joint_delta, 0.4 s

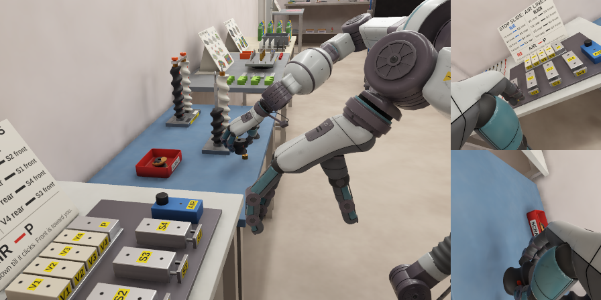R joints 88 85 -87 119 23 -49 37, 624 -518 85, 15 -48 -87, 95 31 0, 37, tips 22 28 153, 33 83 154, 9 88 154. L joints 77 87 -40 139 66 -75 54, 543 345 329, 0 0 -100, -100 0 0, 119, tips 22 14 152, 30 -130 154, 6 -130 154. Torso joints 421. Base. Camera 650 850 664, 2 -92 -40, -100 0 -4

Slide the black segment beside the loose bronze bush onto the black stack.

R551539574506659474360485t501512498i499493498m500491497 B500500500
